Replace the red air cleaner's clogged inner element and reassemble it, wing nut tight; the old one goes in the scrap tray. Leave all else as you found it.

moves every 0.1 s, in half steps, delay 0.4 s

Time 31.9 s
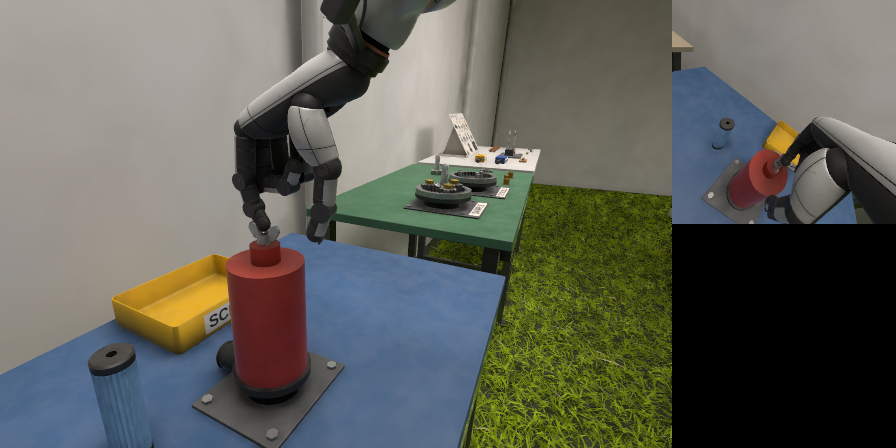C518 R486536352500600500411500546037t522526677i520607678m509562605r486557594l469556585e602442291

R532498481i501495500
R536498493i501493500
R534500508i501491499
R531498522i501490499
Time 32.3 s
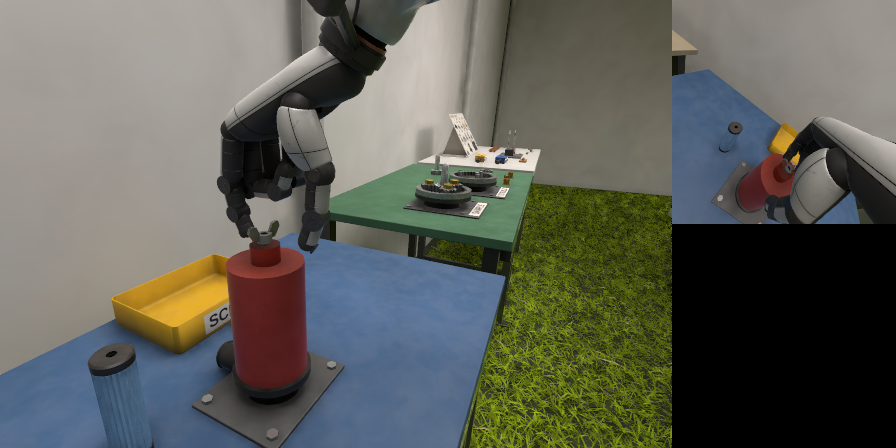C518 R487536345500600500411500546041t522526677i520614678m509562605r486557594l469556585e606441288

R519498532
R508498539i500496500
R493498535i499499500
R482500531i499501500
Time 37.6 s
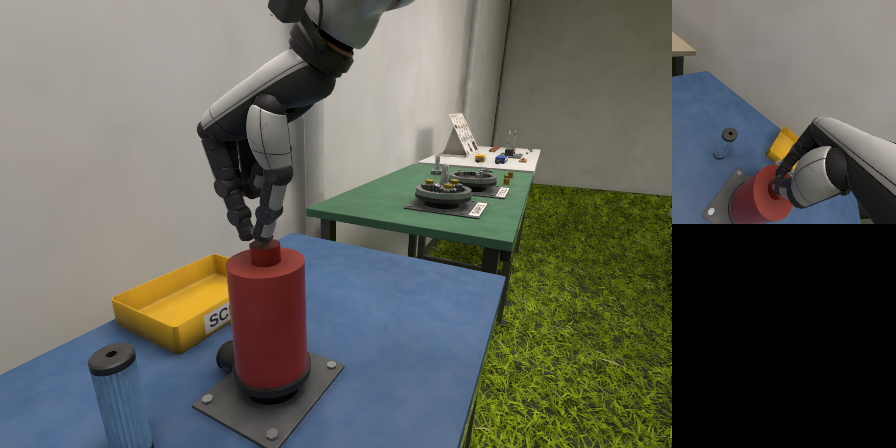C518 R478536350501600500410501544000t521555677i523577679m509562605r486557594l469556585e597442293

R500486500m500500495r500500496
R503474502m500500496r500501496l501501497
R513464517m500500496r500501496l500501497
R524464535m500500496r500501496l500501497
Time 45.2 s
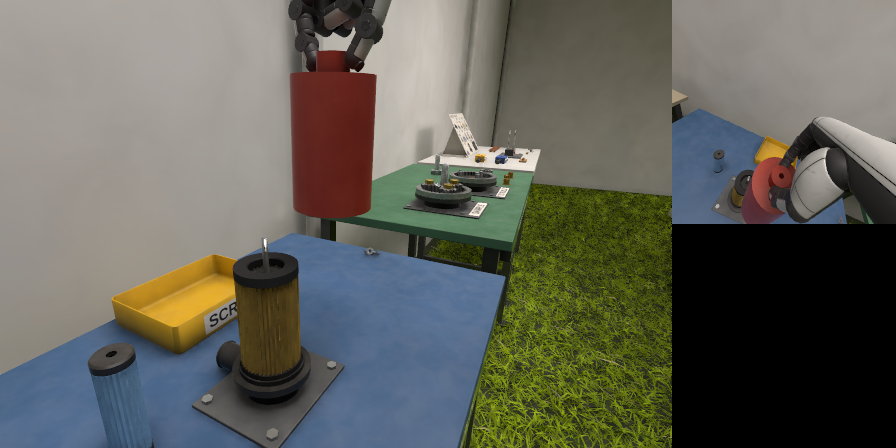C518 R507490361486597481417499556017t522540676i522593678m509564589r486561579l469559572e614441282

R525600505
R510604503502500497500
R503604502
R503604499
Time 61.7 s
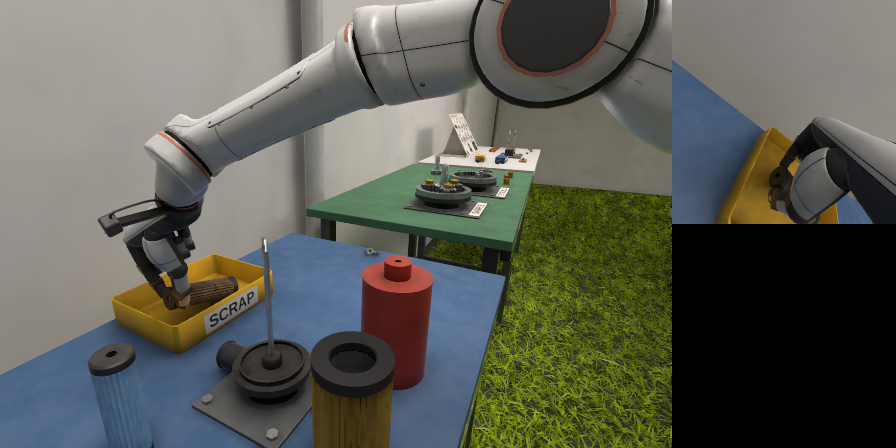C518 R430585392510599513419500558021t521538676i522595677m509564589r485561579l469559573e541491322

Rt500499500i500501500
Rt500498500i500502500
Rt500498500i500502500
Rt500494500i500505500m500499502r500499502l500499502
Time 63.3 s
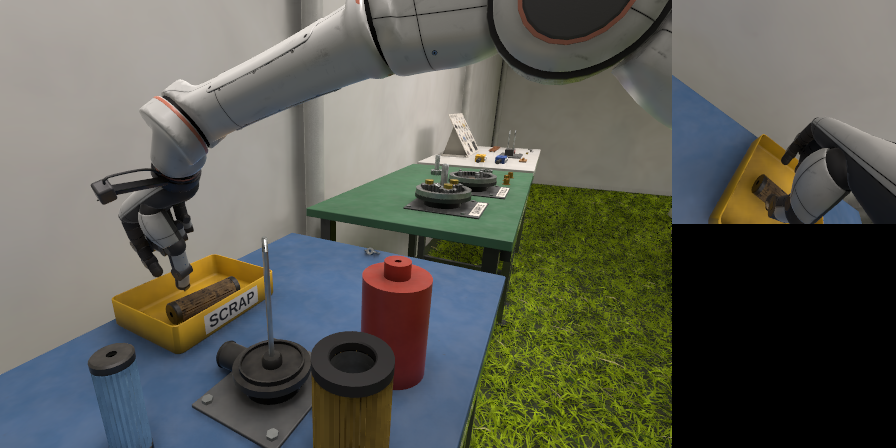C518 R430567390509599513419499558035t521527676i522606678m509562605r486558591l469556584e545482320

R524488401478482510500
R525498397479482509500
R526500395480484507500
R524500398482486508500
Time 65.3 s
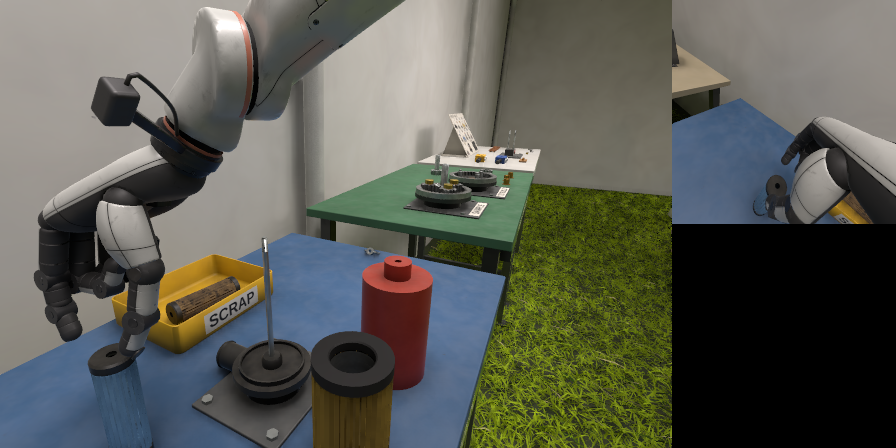C518 R444558327493597479405500530035t521528676i522605678m509562605r486558593l470556585e569453302

Rt500509501i500491501m500500501l500500501
Rt500504500i500493500
Rt500503499i500496499m500500499r500500499l500500499
Rt501508497i501492497m500500496r500500496l501500496
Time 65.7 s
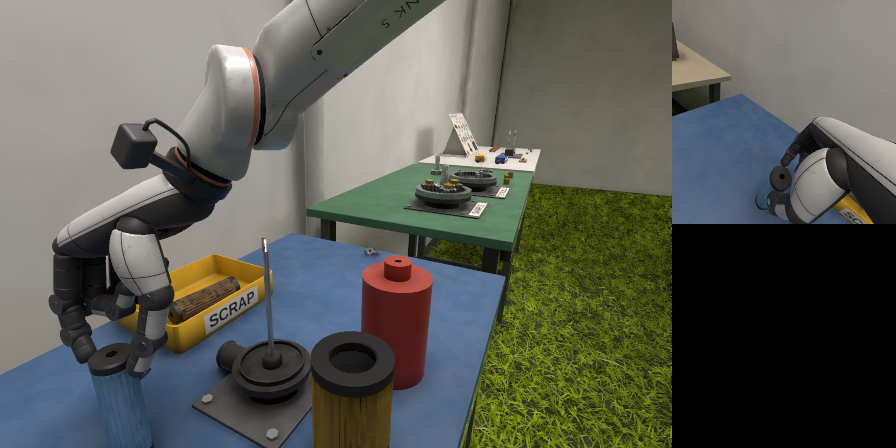C518 R445563327493597479405500531026t521534676i522600678m508562605r486557594l470556585e568454302

R503494499t501514497i501488497m500500495l501501496
R504470500t501513497m500500495r500500496l501501496
R505442503t501513497i501488497m500500496r500500496l501501496
R508416507t501513497i502486497m500500496r500500496
R515408511500502500500m500500496r500501496l500501497
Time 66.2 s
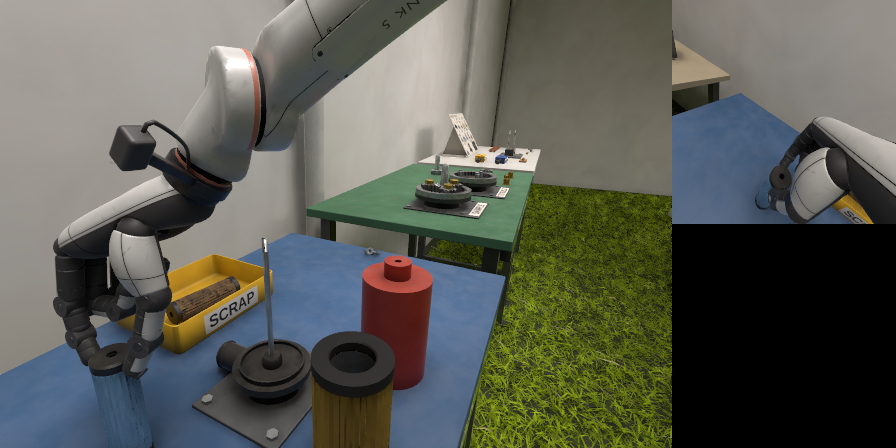C518 R445564327493597479405500531019t521538676i522595677m509562602r486557591l470556583e568454302

R522402515500504500500m500500496r500501496l500501497
R527404518500508500500t501514497m500500496r500501496l500501497
R526404519500508500500m500500496r500501496l500501497
R528404520498508499500
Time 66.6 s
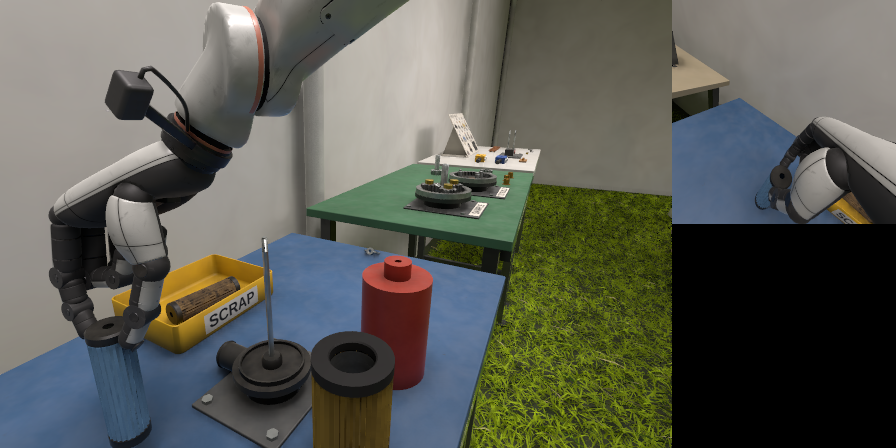C518 R446550328493597479405500531018t521539676i522595678m509562597r486557586l470557578e575450300

R534408524499508497500m500501497r499502498l500501498
R540414527501510498500
R547420534501508498500
R555426541498506499500
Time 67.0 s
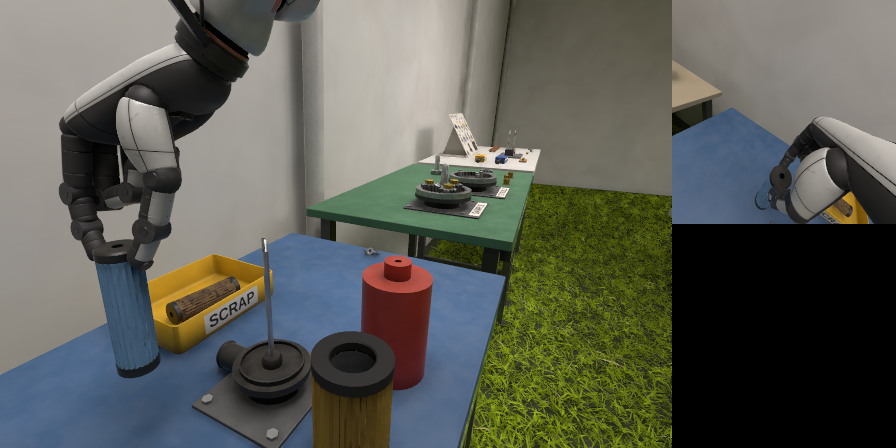C518 R451530332491597479407499537018t521539676i522595678m509562591r486559581l469559574e584446297

R564440548498504499500
R571454552501504498500
R571470552m500501500r500501499
R568482550499502497500
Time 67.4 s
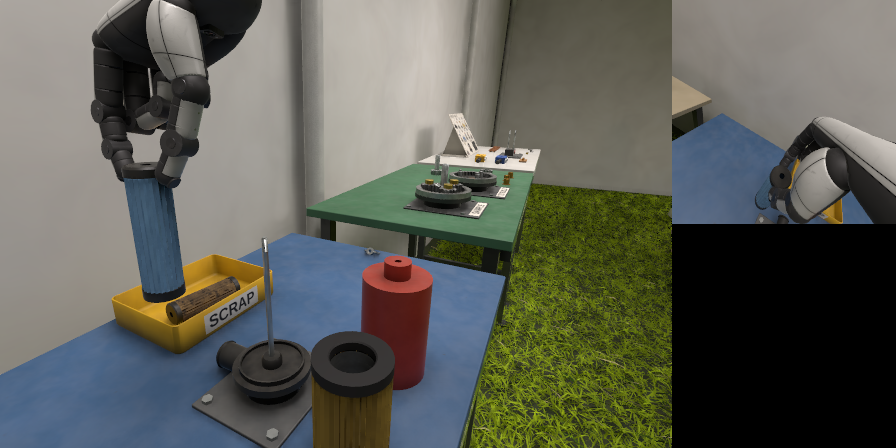C518 R460512338490597480410499543019t521539676i522595678m509563589r486560580l469559573e592444295

R553492540
R538498526
R518500513501500498500
hold
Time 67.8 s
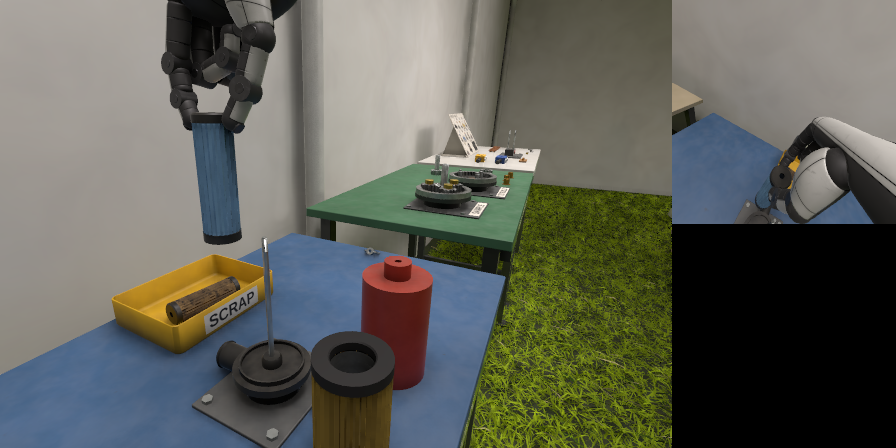C518 R474504349489597480411499545019t521539676i522595678m509564589r486561580l469559573e599442294

hold
hold
hold
R504522498
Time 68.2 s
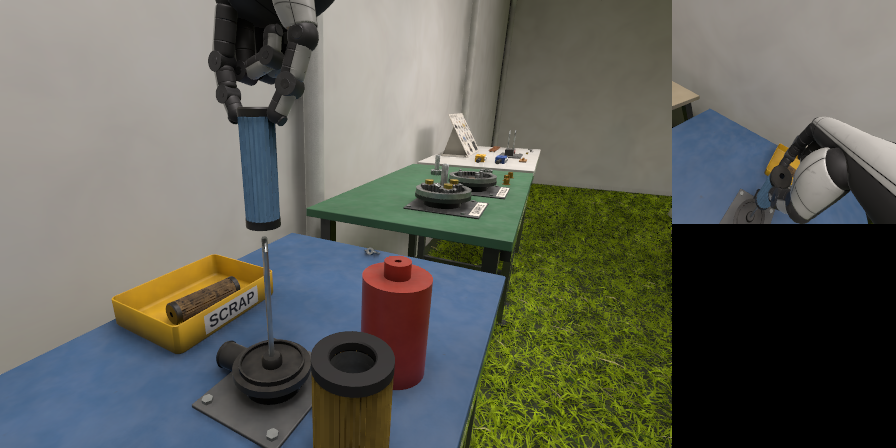C518 R481503354490597480411500546019t521539676i522595678m509564589r486561579l469559572e601442293

R506546497
R505570496
R503582499
R502592501
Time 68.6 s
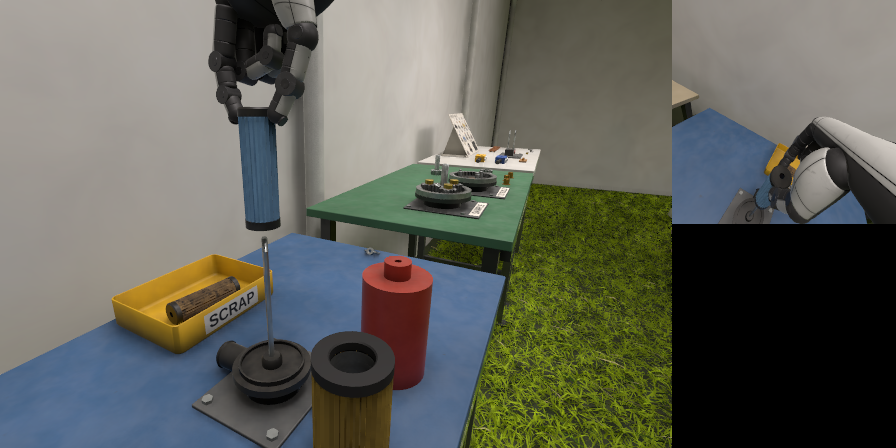C518 R480503354490598480411500546019t521539676i522595678m509564589r486561579l469559572e601442293

R502590501
R503576499
R503560499
R503540499
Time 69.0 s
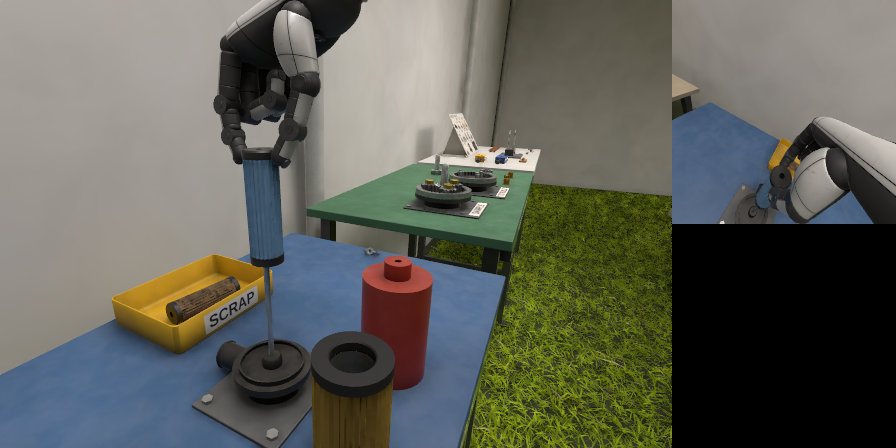C518 R481520354490597480411501546019t521539676i522595678m509564589r486561579l469559572e600442294

R503526499
R503518499
R503518499
R503524499
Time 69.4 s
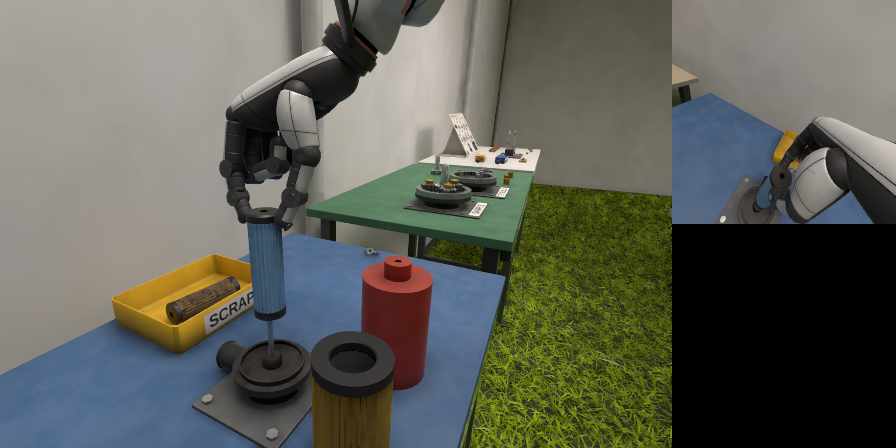C518 R481535354490597480411501546019t521539676i522595678m509564589r486561579l469559572e597443296

R502526501
R503534499
R503538499
R503534499
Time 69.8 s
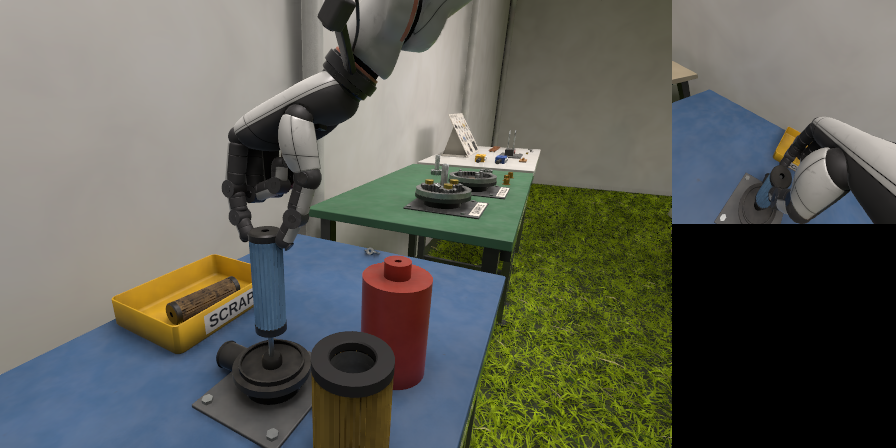C518 R481540354490597480411500546019t521539676i522595678m509564589r486561579l469559572e596443297

R503526499
R503522499
R503520499t501510498i501489497
R503514499t500503499i500496499
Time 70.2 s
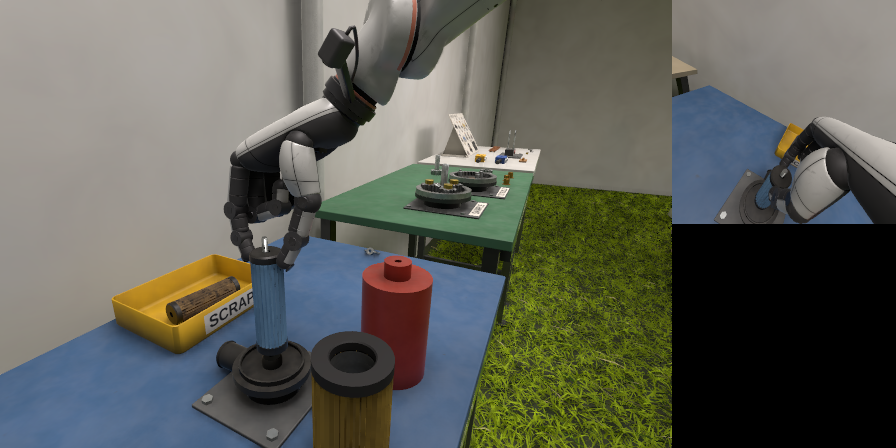C518 R481548354490597480411500546019t521539676i522596678m509564589r486561579l469559572e594444299

R503506499t500499500i500501500
Rt500499500i500501500
Rt500498500i500502500
Rt500498500i500502500
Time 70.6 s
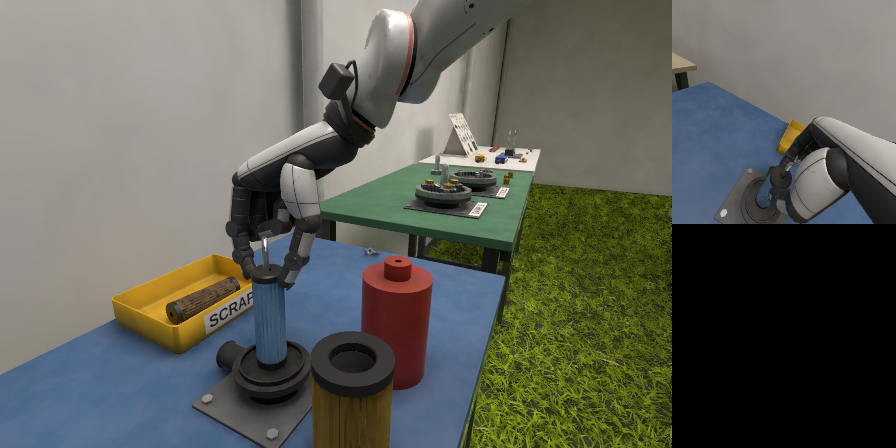C518 R481553354490597480411500546020t521539676i522596678m509564589r486561579l469559572e592444300

Rt500494500i500505500m500499503r500499502l500499502
Rt500492500i500507500m500499508r500496505l500500504
Ri500505500m500497510r500498508l500499505
Ri500502500m500499510r500499505l501497508
R503492499t501497500i500501500m500500507r500500503
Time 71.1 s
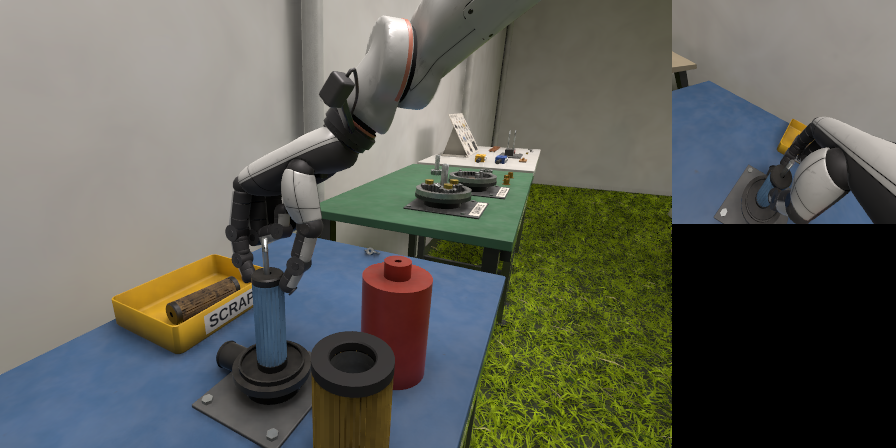C518 R481554354490597480411500546024t521536676i522599678m509564589r486561580l469559572e592444300

R503466499t501492500i500507500m500501505r500500503l501499503
R505436496l501500502
R514414483r500500503l501500502
R529412466r500500503
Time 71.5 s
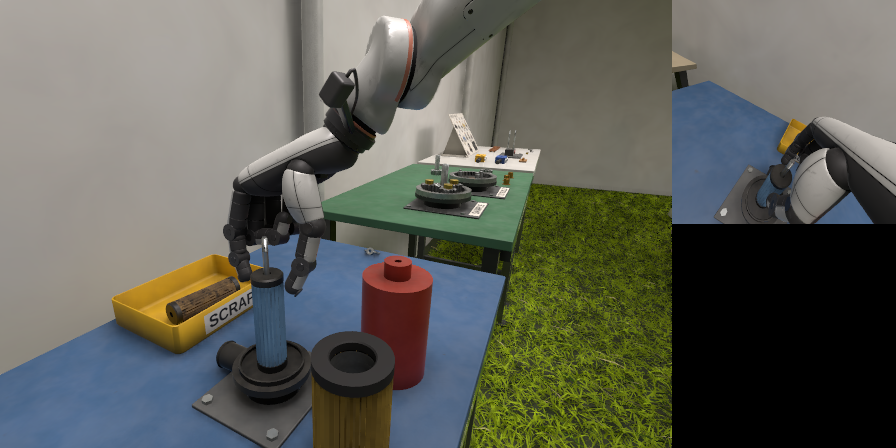C518 R481554354490597480411500546033t521529676i522605678m509561601r486558587l469557580e592444300

R546426448500496500500t500494500i500506500m500500501r500500503l501499501
R558450432498492499500t500488500i500511500
R565478422498488499500t500487500i500512500r500500502
R568500417499488497500t500491500i500508500
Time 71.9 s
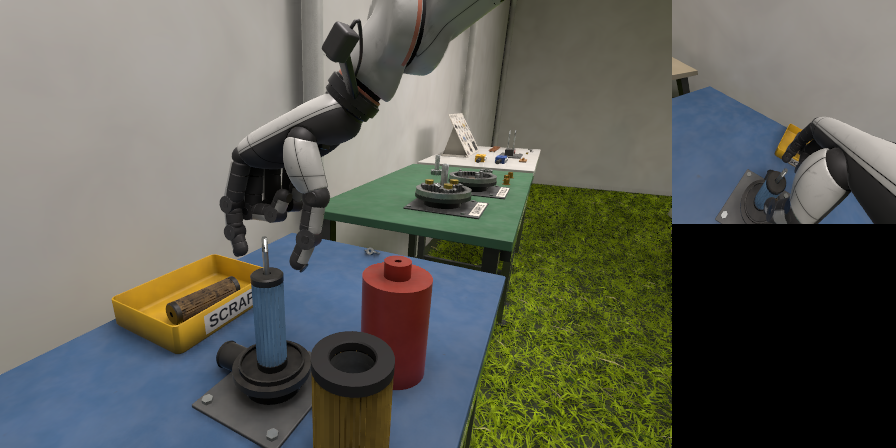C518 R483540351489597480411500546044t522522676i522612678m509562605r486558591l470556584e601442293

R566528420499490497500
R557550433498492499500
R541572452
R526580471
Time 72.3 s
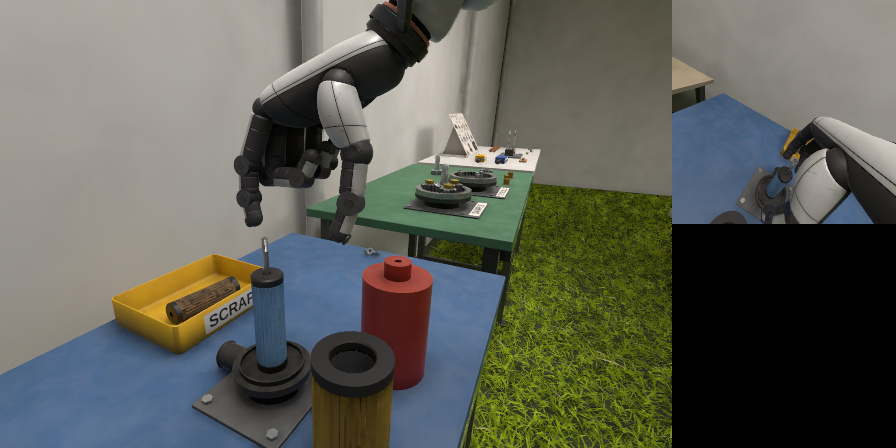C518 R495531337490598480409499541062t522509676i522624678m509562606r486557594l470555584e617441281

R513570485
R505546496
R503526499
R502512501
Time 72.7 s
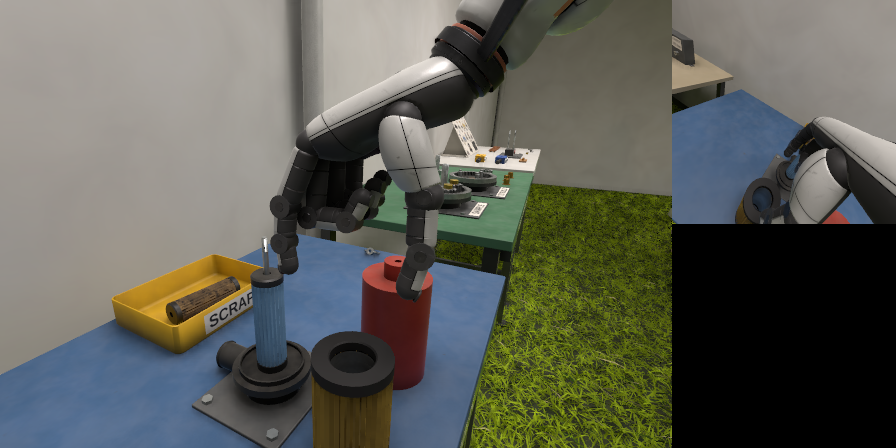C518 R506543324491598480407499537066t522507676i521626678m509562606r486557594l470555584e624442277

hold
hold
hold
R502516501
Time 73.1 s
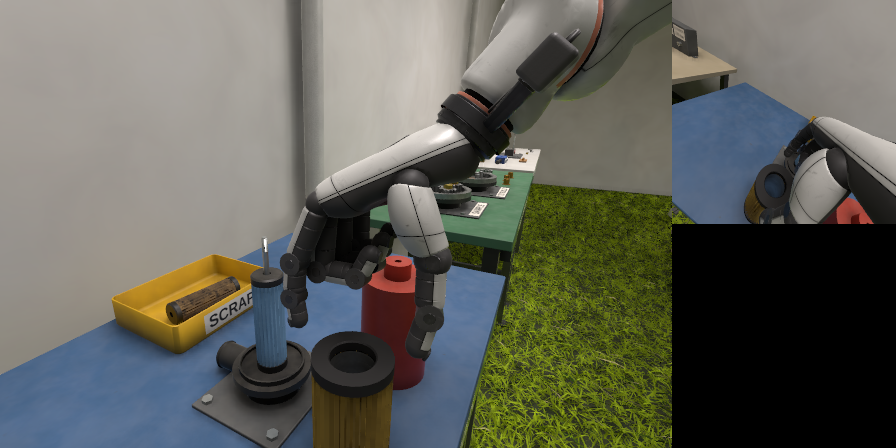C518 R507552323491597479407500537066t522507676i521626678m509562606r486557594l470555584e621442279

R502532501t500504500i500497500
R500536500t500506500m500500499
R500528500t500511500i500492500m500500497r500500497l500501498
R502518501t500505500i500496500m499500500r500499500l500501500
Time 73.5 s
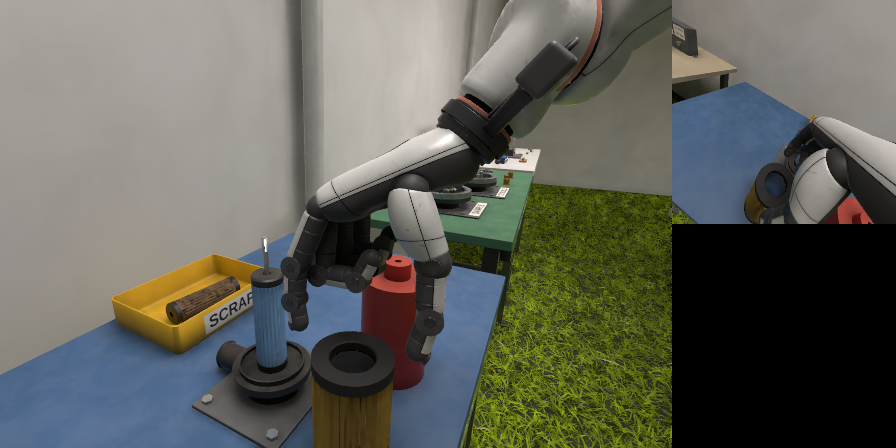C518 R507554323491597479407500537066t522507676i521626678m509562606r486557594l470555584e620442279

R502508501500500500500t500505500i500493500m500500501r500500501l500500501
Rt500504500i500495500
Ri499500500
Rt500502500i500497500
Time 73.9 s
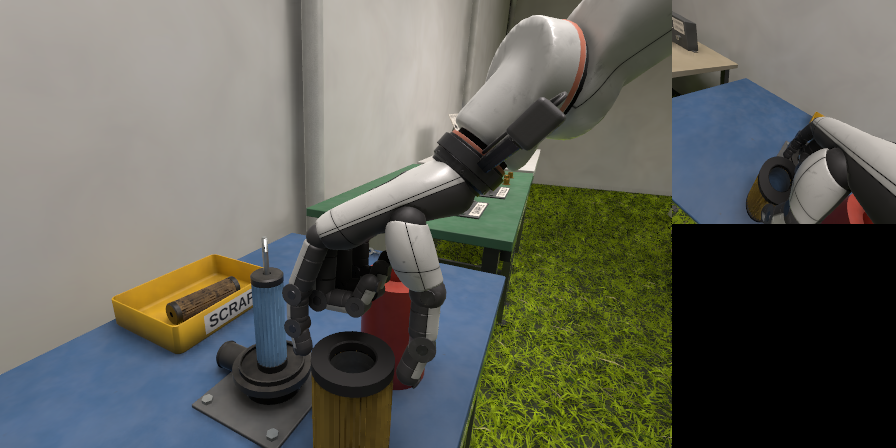C518 R507560323492597479407500537053t522516676i522619678m509562604r486557592l470556583e617441282

Rt500509500i501490500m500500497r500500497l500501497
Rt500515499i502483499m500499495r500500496l501500496
Rt500517498i501482498r500500496l501501496
Rt500519498i501481498m500500495r500500496l501501496
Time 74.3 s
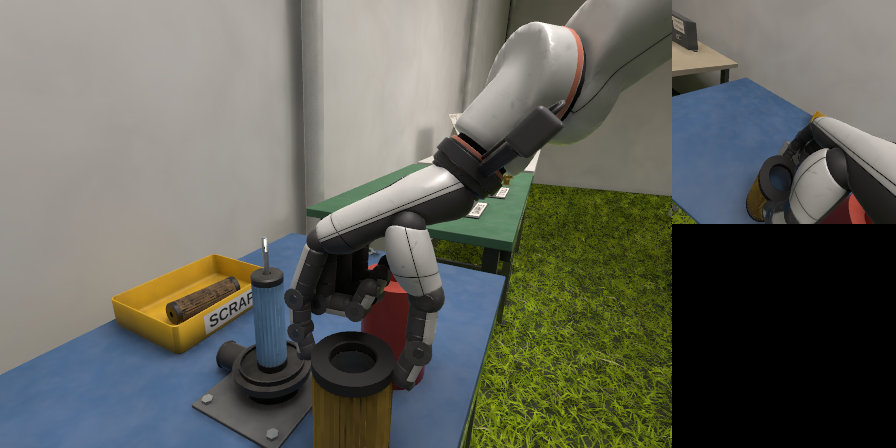C518 R507560323492597479407500537051t522517676i521618678m509562605r486557594l470555585e617441282

R500500500m500500495r500500496
Rt501518498m500500496r500500496l501501497
Rm500500496r500501496l500501497
Rm500500496r500501496l500501497
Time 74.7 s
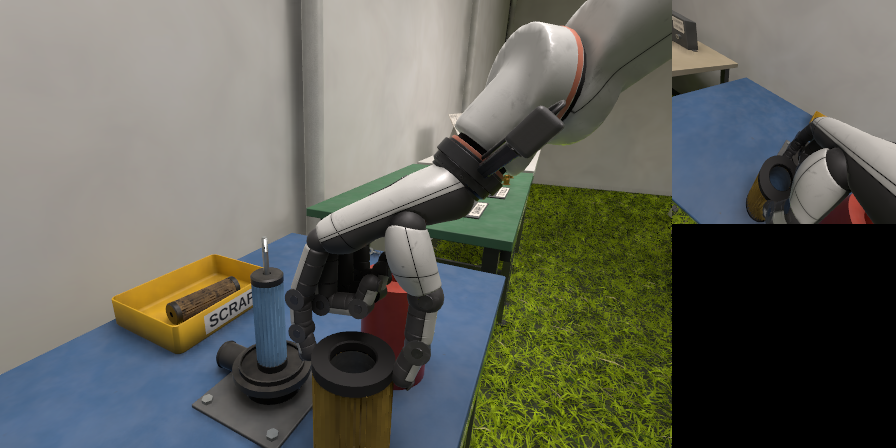C518 R507560323492597479407500537048t522519676i521615678m509561600r486557589l470557580e616441282

Rm500500496r499501496l500501497
R502490501m500501496r499501496l500501497
R502470501
R500442500m500502498r500502498
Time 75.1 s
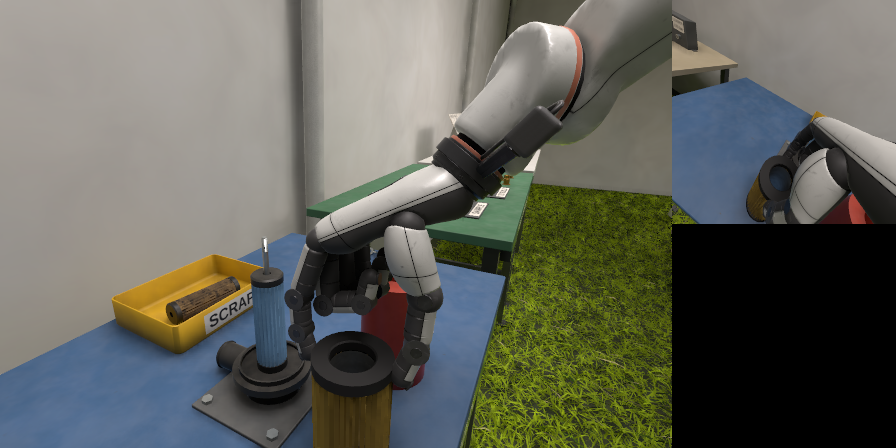C518 R507560323492597479407500537048t522519676i521615678m509562594r486558584l470558576e616441282

R500416500
R500398500500502500500
R502392501500504500500
R502390501498504499500
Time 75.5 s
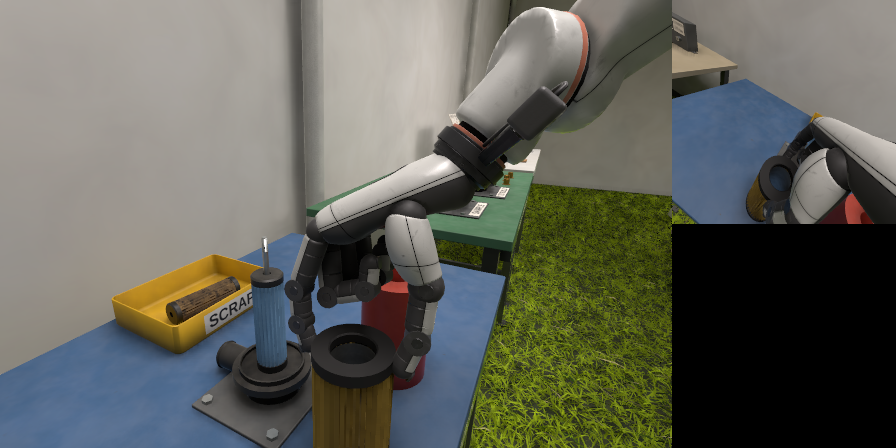C518 R507555323492597479407500537049t522519676i521615678m509563590r486559580l469559573e620441280

R499390502498504499500
R494392506498506499500
R487394515500506500500
R473404531501504498500
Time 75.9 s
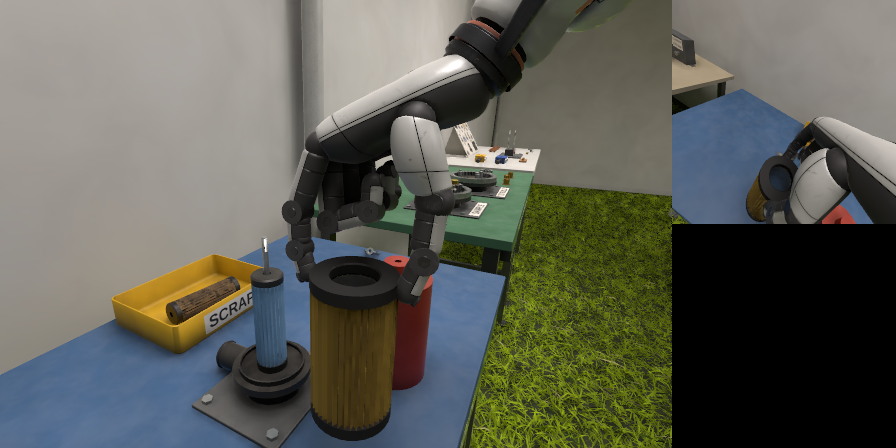C518 R507533323491597480408499539049t522519676i521615678m509564589r486560580l469559573e629443274

R458418545499504497500
R445436560
R437456570499502502500
R438474573
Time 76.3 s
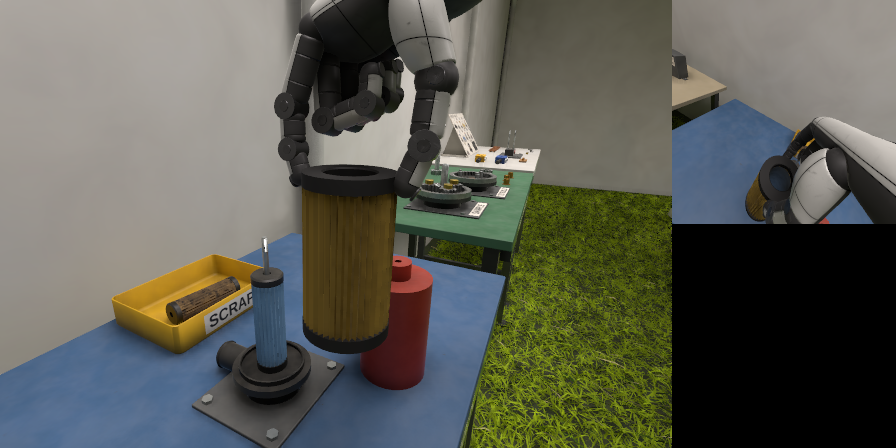C518 R504511326490598480410500543049t522519676i521615678m509564589r486560580l469559573e629443274

R444488569
R453494563501502503500
R462498554
R473498540
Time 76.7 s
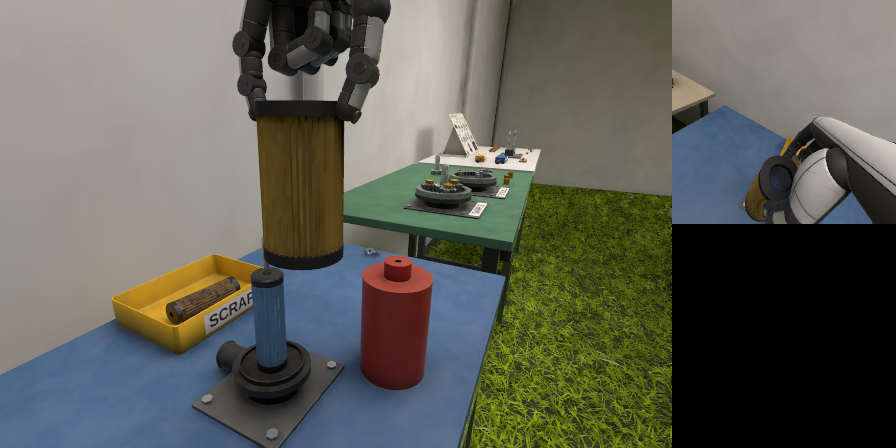C518 R491501340491597479411501545049t522519676i521615678m509564589r486560580l469559573e613441284

R482498527
R491496516
R499496506502502501500
hold
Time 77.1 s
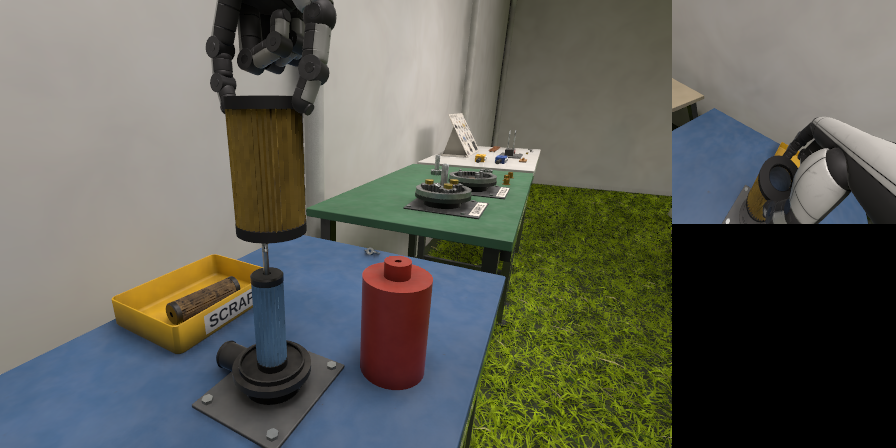C518 R482500352491597479411501545049t522519676i521615678m509564589r486560580l469559573e602442292

hold
hold
hold
hold
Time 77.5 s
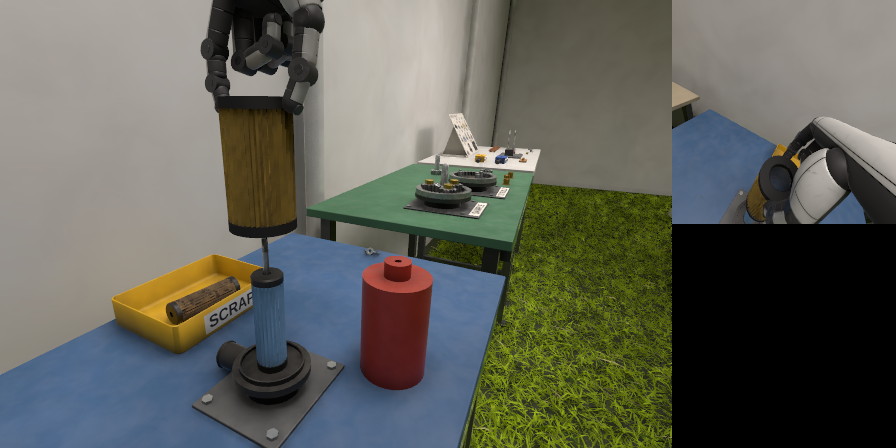C518 R480500355490597480411501546049t522519676i521615678m509564589r486560580l469559573e600442294

R503496499
hold
hold
R504520498
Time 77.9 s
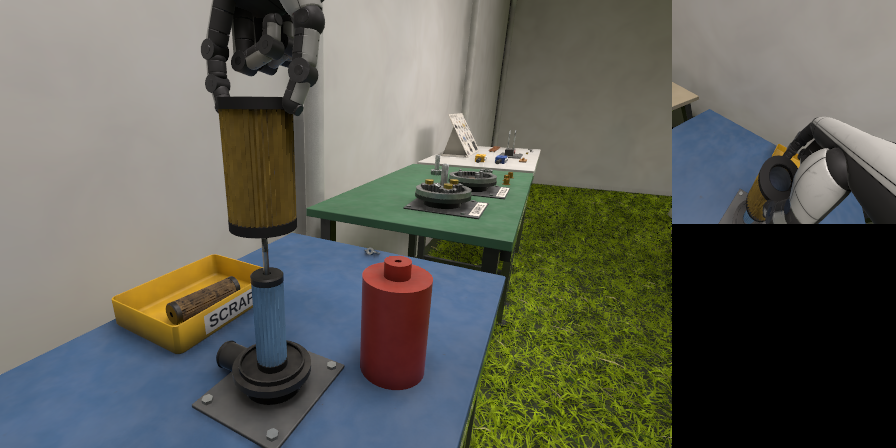C518 R480500354490597480411500546049t522519676i521615678m509564589r486560580l469559573e601442294

R505546496
R504560498
R503556499
R503544499
